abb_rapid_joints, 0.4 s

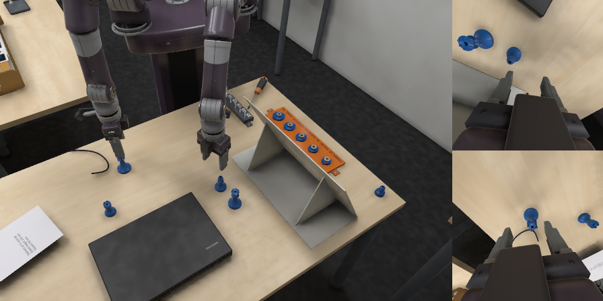R joints 27 34 44 98 -1 4 -108, 330 -330 112, -1 0 -100, 99 -16 -1, 68. L joints -30 82 -13 80 0 33 -27, 481 -56 87, -2 1 -100, -84 -54 1, 60. Torso joints 792. Base. Camera 1168 -278 942, -62 24 -75, 35 94 0
T_ROB_R: MoveAbsJ [27.4,34.4,43.9,98.0,-0.5,4.0,-107.6], vmax, fine, tool0;
T_ROB_R: g_MoveTo 67.9;
T_ROB_L: MoveAbsJ [-30.2,81.5,-12.8,79.6,-0.4,32.8,-27.2], vmax, fine, tool0;
T_ROB_L: g_MoveTo 59.9;
Set_torso [791.6];
Set_base [0.0,0.0,0.0];

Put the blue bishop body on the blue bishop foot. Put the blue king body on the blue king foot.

T_ROB_R: MoveAbsJ [29.1,36.5,43.6,95.5,-0.6,4.7,-109.7], vmax, fine, tool0;
T_ROB_L: MoveAbsJ [-28.4,88.8,-15.0,65.4,-0.4,41.4,-29.0], vmax, fine, tool0;
Set_base [-0.1,0.0,0.0];
